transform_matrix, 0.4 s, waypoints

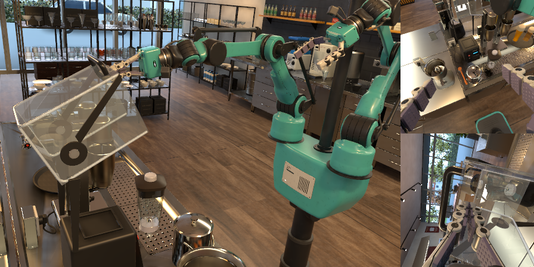R 932 -33 1634, 98 0 -22, -22 0 -98, 2. L 375 166 1694, 74 -23 -63, -23 -97 8, 116. Camera 1212 913 1844, -50 -79 -36, -86 51 8
right matrix: -0.004 -0.217 0.976 0.932 -1.000 0.001 -0.004 -0.033 0.000 -0.976 -0.217 1.634; gripper: 0.002
left matrix: 0.629 -0.227 0.744 0.375 -0.084 -0.971 -0.226 0.166 0.773 0.080 -0.629 1.694; gripper: 0.116

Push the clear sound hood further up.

right matrix: -0.003 -0.208 0.978 0.974 -1.000 0.000 -0.003 -0.033 0.000 -0.978 -0.208 1.648; gripper: 0.006
left matrix: 0.628 -0.228 0.744 0.375 -0.084 -0.971 -0.226 0.166 0.773 0.080 -0.629 1.694
